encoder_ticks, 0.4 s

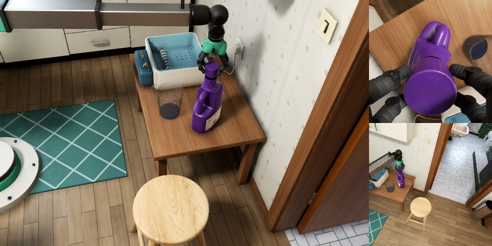R joints 12 292 292 0 -90 -166, 1093 -216 321, 0 0 -100, -90 43 0, 44, tips 18 -30 146, 18 30 146, -18 28 146, -18 -29 146. Torso joints 657. Camera 668 -1299 1274, 19 64 -74, 97 -24 4
2181,292,292,2046,1024,158,44,18,-30,146,18,30,146,-18,28,146,-18,-29,146,657

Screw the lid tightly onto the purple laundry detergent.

2181,292,292,2046,1024,158,29,18,-26,145,19,22,145,-17,23,145,-17,-23,145,609
